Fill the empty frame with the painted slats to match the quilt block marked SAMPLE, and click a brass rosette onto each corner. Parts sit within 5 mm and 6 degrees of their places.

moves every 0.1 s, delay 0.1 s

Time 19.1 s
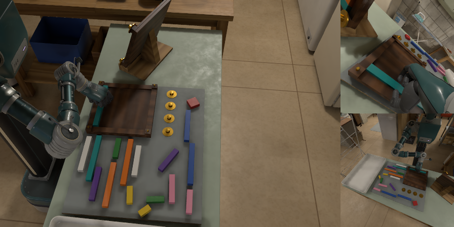C554 R426778469498600497600502493014t517526606i518567608m506543574r490541565l479539559e413723390

R499486498499500500500
R500482486496500502500
R500483471493499504500e501480479
R500487457490499505500e497476469
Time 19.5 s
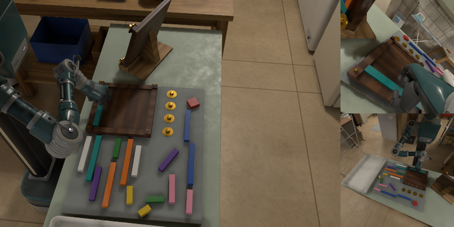C554 R426772465496600494600503493014t517526606i518567608m506543574r490540566l479539559e414719386

R499492450489498506500e491476463
R499497447489499507500e485478461
R500499447489499507500e482478462
R500500447488499507500e481478465
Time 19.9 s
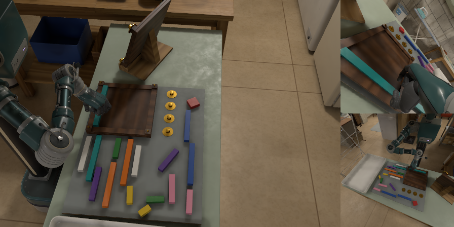C554 R425769441487597478599512493014t517526606i518567608m506543574r490540566l479539559e408710371

R500500447488498507500e479478467
R501501447488498506500e477479468
R500502448489499506500e476480471
R500507453490499506500
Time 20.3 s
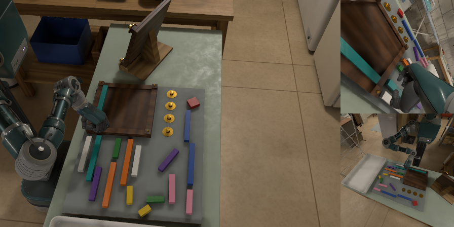C554 R425770421480591465598519493014t517526606i518567608m506543574r490540566l479539559e400701358

R500512459490499506500
R500515469491499505500
R499514478493499504500
R499508489496499502500
